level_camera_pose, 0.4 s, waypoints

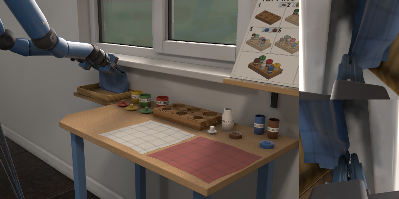R -148 322 1805, 60 57 56, 42 -82 39, 8. L -277 322 1944, 60 57 56, -42 82 -39, 2. Base. Camera 447, 0 25 97, 100 1 0
R463581701560557556542418539008 L431580736560557556458582461002 B500500500

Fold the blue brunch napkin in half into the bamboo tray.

R463583701560557556542418539006 L431583736560557556458582461000
